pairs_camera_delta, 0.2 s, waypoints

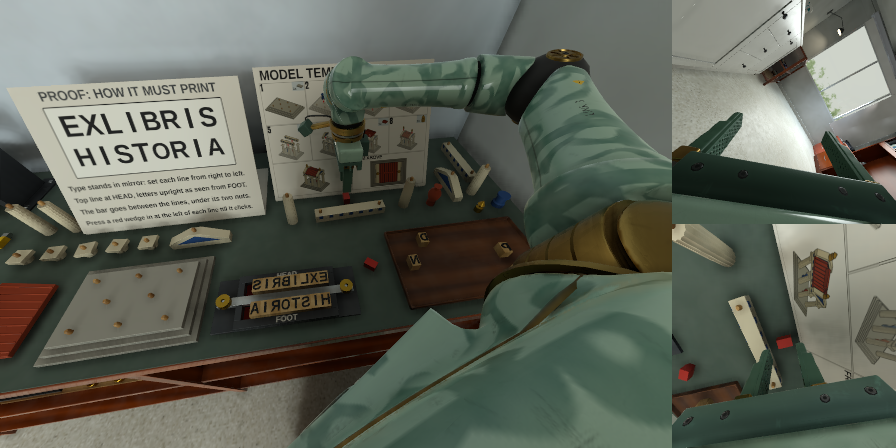R 24 -104 550, 1 63 77, -12 -77 63, 34. L -198 866 216, 28 80 -54, -65 -25 -71, 110. Base. Head -38 51. Camera 1232, 0 -63 -78

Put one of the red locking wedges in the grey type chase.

R: position x=+0 y=+0 z=+1 rotation rx=+0.2 ry=+0.1 rz=+0.0 | L: position x=+1 y=+0 z=-1 rotation rx=+0.7 ry=-0.1 rz=+0.2 | base forward=+0 left=+0 turn_left=+0.0 | head pan=+0.9 tilt=+0.5
